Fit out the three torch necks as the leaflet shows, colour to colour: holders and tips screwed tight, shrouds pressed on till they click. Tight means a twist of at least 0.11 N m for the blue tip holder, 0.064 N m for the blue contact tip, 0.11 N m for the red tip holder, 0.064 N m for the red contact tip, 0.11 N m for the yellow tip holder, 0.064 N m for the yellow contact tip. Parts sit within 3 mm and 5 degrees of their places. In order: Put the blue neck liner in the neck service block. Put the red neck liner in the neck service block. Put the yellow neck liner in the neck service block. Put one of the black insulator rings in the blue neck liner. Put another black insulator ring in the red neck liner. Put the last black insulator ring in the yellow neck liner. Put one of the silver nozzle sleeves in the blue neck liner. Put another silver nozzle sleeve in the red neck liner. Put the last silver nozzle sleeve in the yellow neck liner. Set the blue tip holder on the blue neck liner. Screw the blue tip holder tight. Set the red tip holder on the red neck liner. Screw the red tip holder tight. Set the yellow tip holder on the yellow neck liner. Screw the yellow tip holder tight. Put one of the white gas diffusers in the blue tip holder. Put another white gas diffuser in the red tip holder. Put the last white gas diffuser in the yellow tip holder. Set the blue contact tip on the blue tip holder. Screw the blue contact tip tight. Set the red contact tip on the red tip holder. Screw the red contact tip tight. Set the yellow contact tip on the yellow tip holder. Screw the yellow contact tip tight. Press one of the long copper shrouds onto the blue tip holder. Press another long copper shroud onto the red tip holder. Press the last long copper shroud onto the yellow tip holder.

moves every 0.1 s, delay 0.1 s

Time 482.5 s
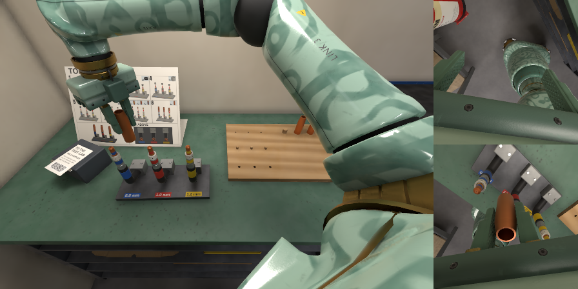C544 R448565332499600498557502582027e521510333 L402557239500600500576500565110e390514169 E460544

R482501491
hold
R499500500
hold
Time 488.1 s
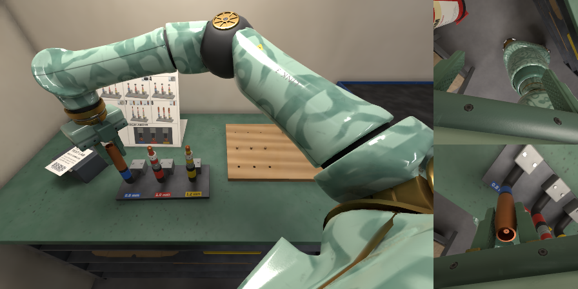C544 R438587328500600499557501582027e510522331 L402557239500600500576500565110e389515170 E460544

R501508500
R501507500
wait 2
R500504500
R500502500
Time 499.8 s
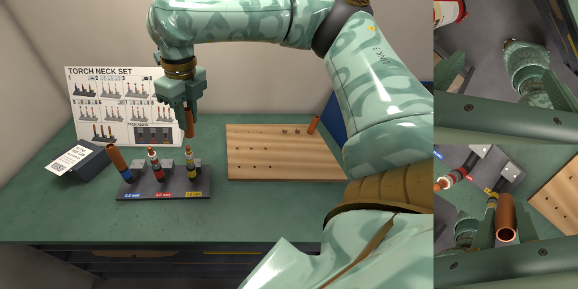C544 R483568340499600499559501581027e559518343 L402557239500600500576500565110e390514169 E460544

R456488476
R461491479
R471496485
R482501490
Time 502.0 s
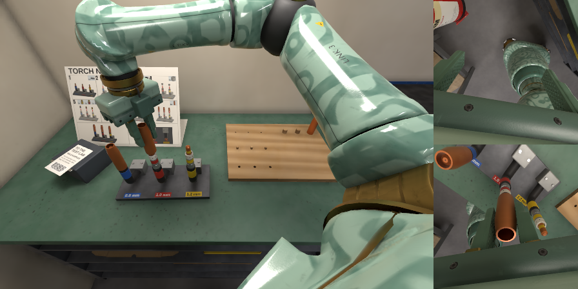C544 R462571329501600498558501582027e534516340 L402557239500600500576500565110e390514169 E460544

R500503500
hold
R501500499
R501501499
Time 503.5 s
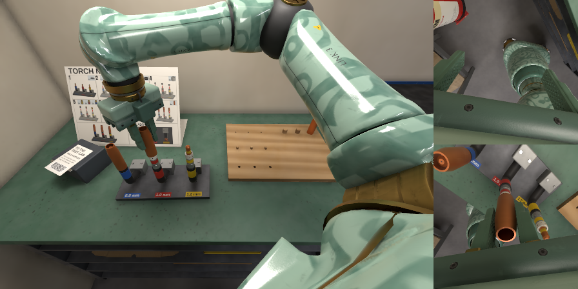C544 R462574329500600498558501582027e534517340 L402557239500600500576500565110e390514169 E460544

hold
R501500500
hold
R500500499
R500500499
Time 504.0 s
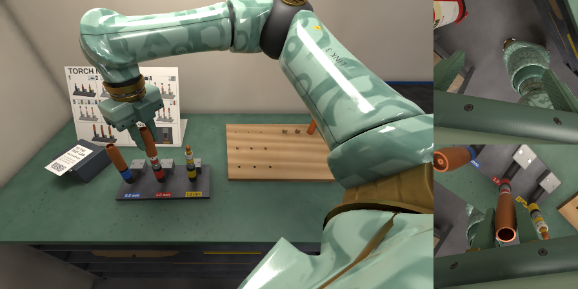C544 R462574329500600498558501582027e534517340 L402557239500600500576500565110e390514169 E460544

hold
R501500500
hold
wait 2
R500501499
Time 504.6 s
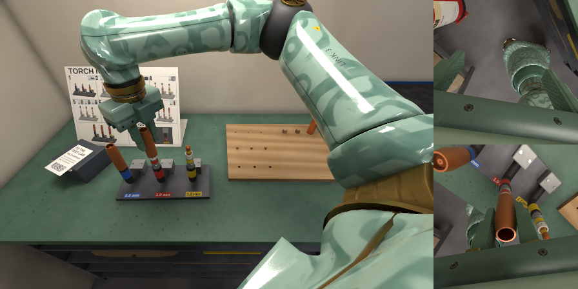C544 R462575329500600498558501582027e534517340 L402557239500600500576500565110e390514169 E460544

R500504499
R500508499
R501512500
R501514500
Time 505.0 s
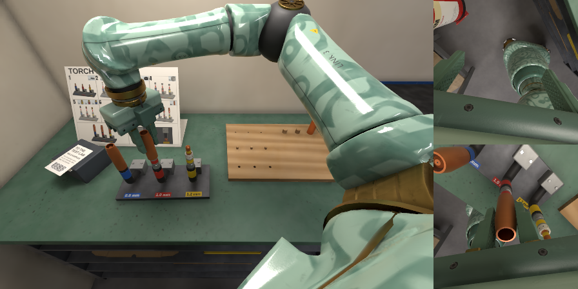C544 R462577329501600498558501582027e534518340 L402557239500600500576500565110e390514169 E460544

R500513500
R500509500
R500506499
R501503500
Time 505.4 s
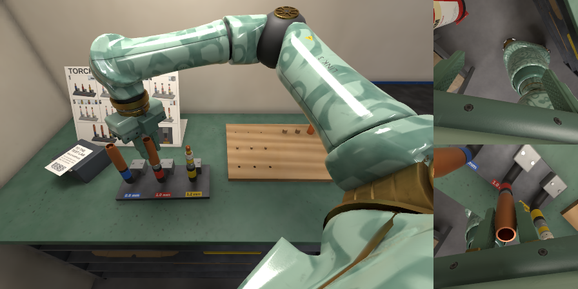C544 R462582329501600498558501582027e533521341 L402557239500600500576500565110e390514169 E460544

hold
R500500500
R500500499
hold
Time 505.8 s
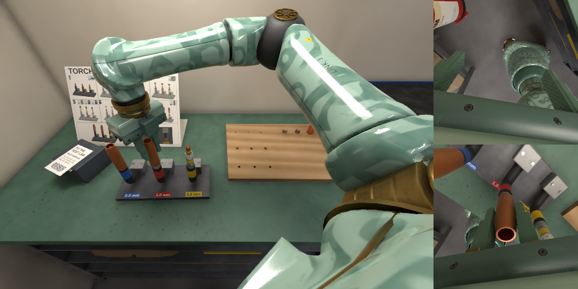C544 R462583329500600498558501582027e533522341 L402557239500600500576500565110e390514169 E460544

R501500499
hold
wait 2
R500501500
R500503500
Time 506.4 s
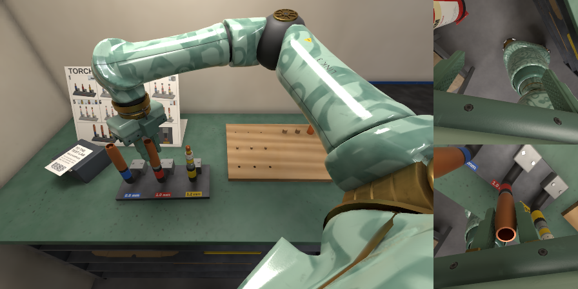C544 R462584329500600498558501582027e533522341 L402557239500600500576500565110e390514169 E460544

R500505500
R500506499
R501506499
R501505500
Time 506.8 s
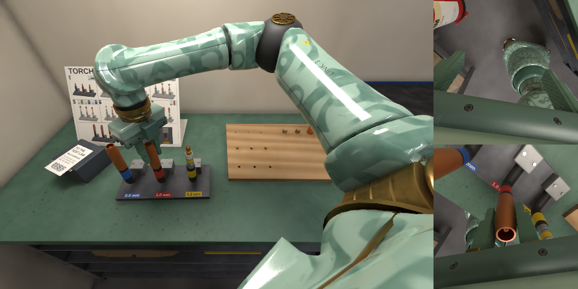C544 R462586329501600498558501582027e533524342 L402557239500600500576500565110e390514169 E460544

R500504500
R500506500
R500507500
R501508500
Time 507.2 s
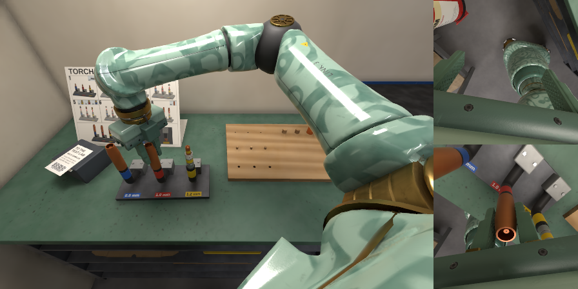C544 R462587329500600499558501582027e533524342 L402557239500600500576500565110e389515169 E460544

R501508500
hold
R500506500500500500500
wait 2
R501504500
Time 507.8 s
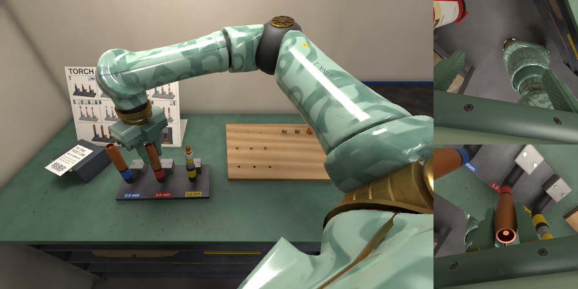C544 R462587329500600499558501582027e533525342 L402557239500600500576500565110e389515169 E460544

R501501500
R500499500
R500497500
hold
hold
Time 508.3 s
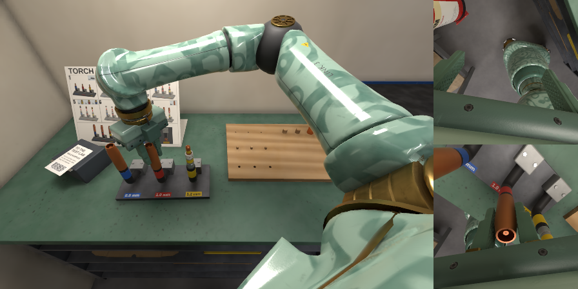C544 R462587329500600499558501582027e533524342 L402557239500600500576500565110e390514169 E460544

hold
R500499499
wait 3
R501499500500500500510
hold
hold
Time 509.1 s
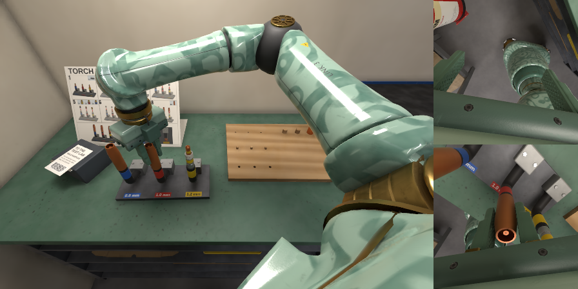C544 R462587329500600499558501582037e533524342 L402557239500600500576500565110e390514169 E460544

R500500499
hold
hold
hold
R501492500
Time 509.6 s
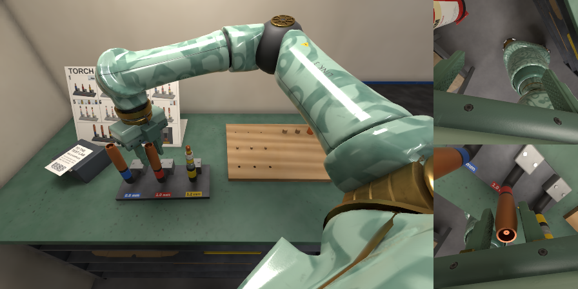C544 R462587329500600499558501582037e533524342 L402557239500600500576500565110e390514169 E460544

R501483500
R500474500
R502470501
R510469504
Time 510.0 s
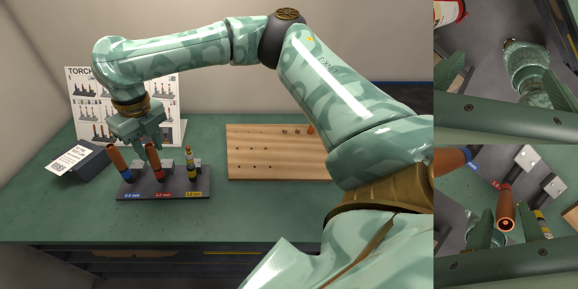C544 R462581329500600499558501582037e534521341 L402557239500600500576500565110e390514169 E460544

R521474509
R535486516500503500500
R545498522500505499500
R551505524500506499500
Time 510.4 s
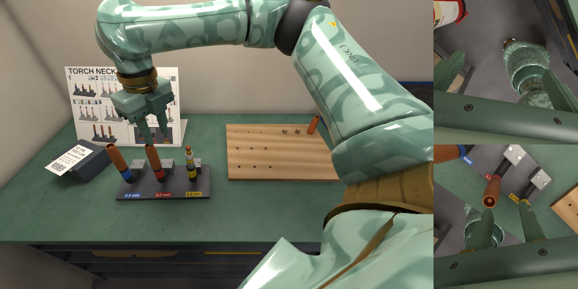C544 R468571331499600499558501582037e543516342 L402557239500600500576500565110e390514169 E460544

R551507524500507499503
R551508524500507499500
R551509524500506499500
R552511524500506500500
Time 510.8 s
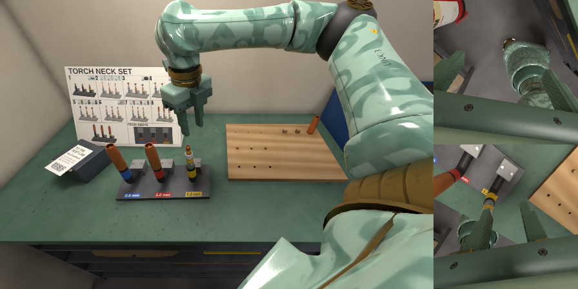C544 R491573343500600499566501575040e564519343 L402557239500600500576500565110e390514169 E460544

R552511524500507499500
R552511524500507499500
R550511524500506499500
R551511524500506499500
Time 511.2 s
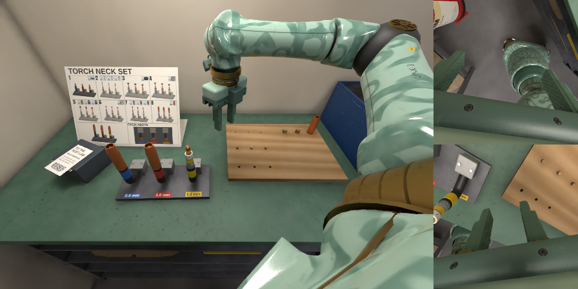C544 R512578353499600499573501569040e583527339 L402557239500600500576500565110e389514169 E460544

R552511524501507499500
R552511524501507499500
R550511524500506499500
R550511524500506499500
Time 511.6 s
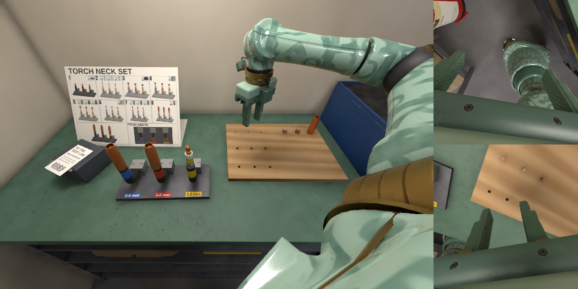C544 R533582364499600499579501562040e598534331 L402557239500600500576500565110e389514169 E460544

R551510524501507499500
R551510524501507499500
R551510525501507500500
R551511525500506500500
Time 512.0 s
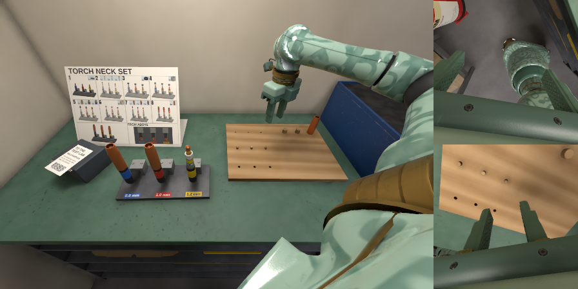C544 R551586373500600500584500555040e607539325 L402557239500600500576500565110e390514169 E460544

R551511524500506499500
R551510524501507499500
R551510525501506499500
R551510525501504499500
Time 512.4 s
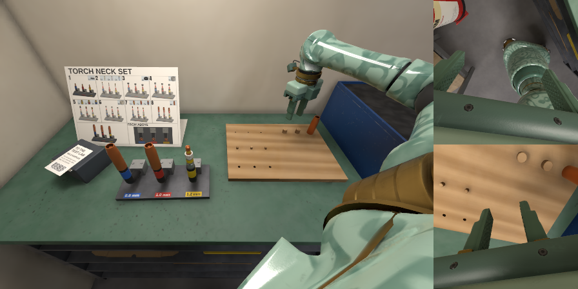C544 R575592384499600499589501546040e610541321 L402557239500600500576500565110e390514169 E460544

R549510524501502499500
R546510522
R540510519
R529509514
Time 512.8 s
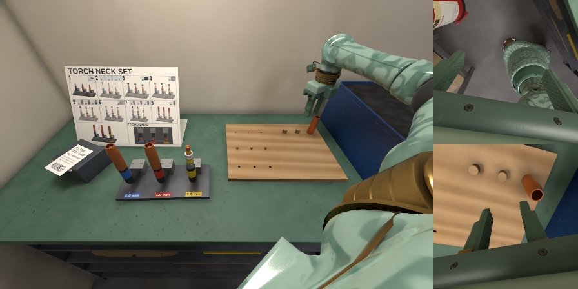C544 R593595393499600500591501542040e609540323 L402557239500600500576500565110e389514169 E460544

R518507510
R508504505
R502501502
hold
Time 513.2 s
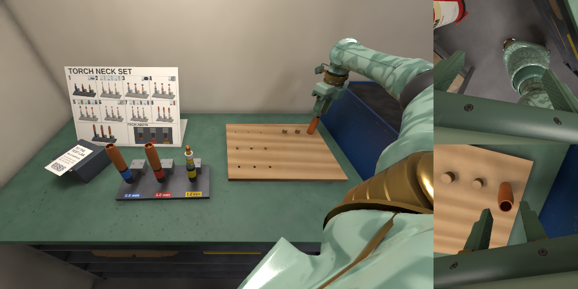C544 R604599399500600500591500542040e605540326 L402557239500600500576500565110e390514169 E460544

hold
hold
R500499500
hold
R499499500
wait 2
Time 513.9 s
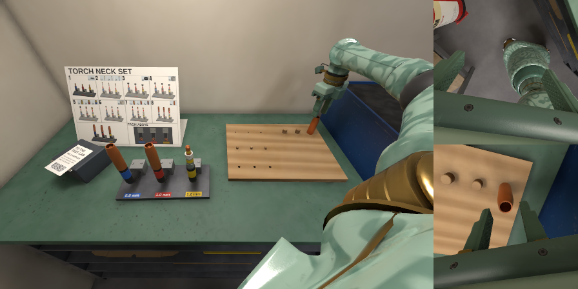C544 R604599399500600501591499542040e605540326 L402557239500600500576500565110e390514169 E460544

hold
R500502500
R500506500
R501511500
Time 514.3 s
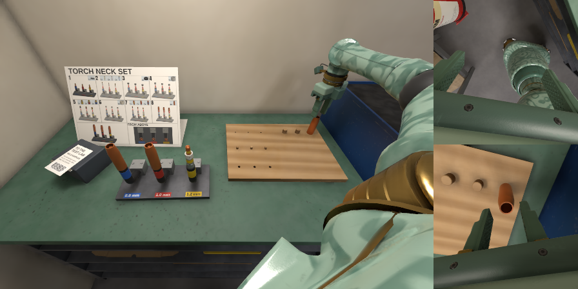C544 R604600399500600501591499543040e605540326 L402557239500600500576500565110e389514169 E460544

R501515499
R500518499
R500520499
R500519500
